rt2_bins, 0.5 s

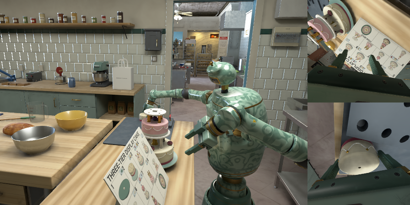R 583 -573 36, 37 13 -92, -35 94 0, 110. L 358 432 271, 59 -42 -69, 9 89 -46, 65. Base. Camera 488 1198 637, 1 -97 -26, -100 -1 1

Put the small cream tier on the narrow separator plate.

0 128 128 127 128 128 128 93 128 128 128 128 128 128 104 128 128 128
